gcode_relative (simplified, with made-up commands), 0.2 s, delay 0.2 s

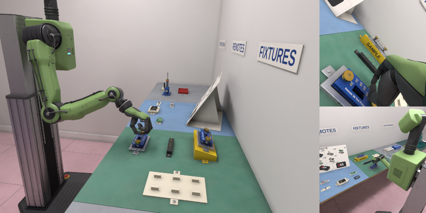R 550 -279 53, 14 -25 -96, 99 -1 15, 0, tips 18 38 106, 19 52 108, 6 43 71, -10 40 63. Base. Camera 646 -1129 475, -3 95 -31, 100 4 4

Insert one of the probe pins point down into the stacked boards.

G91 G1 X0.1 Y-0.1 Z-2.1 A0.0 B-0.2 C0.0 S0.4
